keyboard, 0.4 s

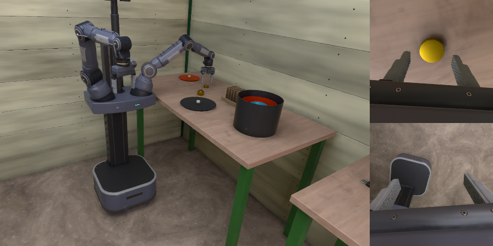R -288 435 1253, 0 100 0, -63 0 -78, 105. L 227 626 2113, 0 100 0, 97 0 22, 68. Base. Camera 681, 3 44 90, 100 -6 0

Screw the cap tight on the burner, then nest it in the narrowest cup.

L> f3
